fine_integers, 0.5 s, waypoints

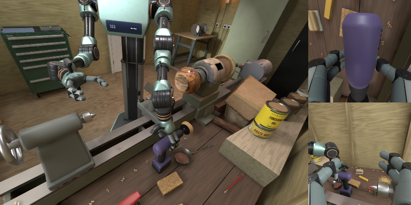R 694 46 1142, 47 88 1, 88 -47 -1, 80, tips 0 -49 146, 12 48 147, -12 47 147. L 682 349 881, 12 23 -97, -66 -71 -25, 42, tips 0 31 145, 12 -28 146, -12 -28 147. Camera 1094 288 1413, -80 -4 -59, -11 99 8
69360,4558,114161,-15498,-9235,-15561,7982,0,-4918,14552,1152,4807,14696,-1152,4742,14692,68158,34852,88147,-26862,10475,-403,4177,0,3124,14471,1151,-2758,14631,-1152,-2768,14683

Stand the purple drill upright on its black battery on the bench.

69354,4549,114185,-15499,-9237,-15558,8000,0,-4894,14554,1152,4844,14695,-1152,4780,14691,68001,34769,87985,-26875,10484,-346,5843,0,4038,14576,1152,-3936,14662,-1151,-3951,14717
